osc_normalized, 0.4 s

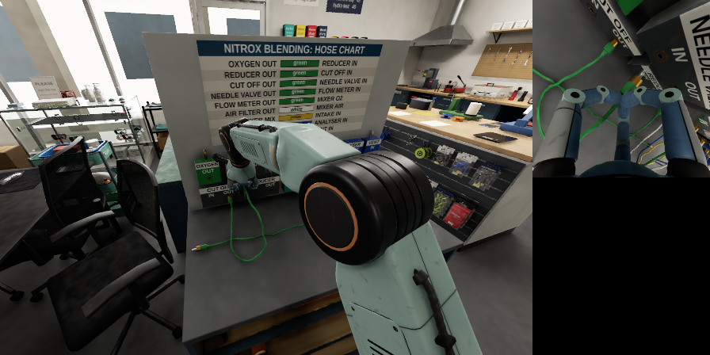R 646 91 172, 45 -8 -89, 31 -92 24, 1, tips 0 -8 133, 6 4 127, -6 8 134. Base. Head -17 32. Camera 69 183 562, 81 -25 -53, -30 -95 0

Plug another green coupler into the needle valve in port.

[0.044, -0.005, -0.006, 0.000, 0.000, 0.000, 1.00, 0.000, 0.009, -0.005, -0.007, -0.005, -0.005, 0.016, -0.004, -0.016, 0.000, 0.000, 0.000, 0.000, 0.000]
